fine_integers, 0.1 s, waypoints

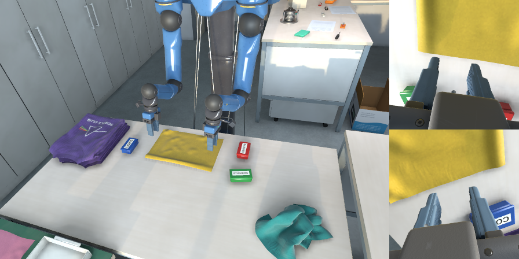R 490 -165 888, 17 0 -99, 99 0 17, 40. L 489 165 889, 16 -1 -99, -99 0 -16, 40. Base. Camera 1304 524 1713, -68 -37 -63, -42 90 -8
48972,-16477,88794,21301,21356,1873,4019,48884,16460,88921,-21398,21354,-1835,3970,0,0,0

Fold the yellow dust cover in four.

49029,-16317,88780,21289,21345,1855,4019,48896,16526,88871,-21410,21361,-1855,3970,-352,9009,-2136
